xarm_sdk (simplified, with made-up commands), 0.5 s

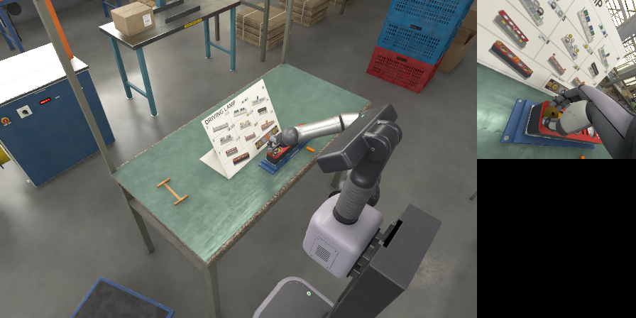R 499 -296 896, 0 0 -100, 89 -45 0, 19, tips 14 24 105, 20 55 105, 5 56 105, -9 36 47. Base. Camera -41 548 1915, 45 -51 -74, -74 -67 1
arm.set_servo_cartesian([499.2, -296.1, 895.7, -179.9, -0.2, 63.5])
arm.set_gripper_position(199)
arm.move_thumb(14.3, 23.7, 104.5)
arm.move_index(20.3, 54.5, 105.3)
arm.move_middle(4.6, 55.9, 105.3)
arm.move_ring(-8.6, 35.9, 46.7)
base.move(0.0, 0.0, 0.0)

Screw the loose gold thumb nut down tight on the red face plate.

arm.set_servo_cartesian([499.3, -299.0, 895.7, -180.0, 0.1, 10.6])
arm.set_gripper_position(65)
arm.move_thumb(14.6, 23.7, 104.6)
arm.move_index(20.3, 54.9, 105.1)
arm.move_middle(4.6, 56.0, 105.2)
arm.move_ring(-8.6, 36.0, 46.6)
base.move(0.2, 0.2, 0.0)
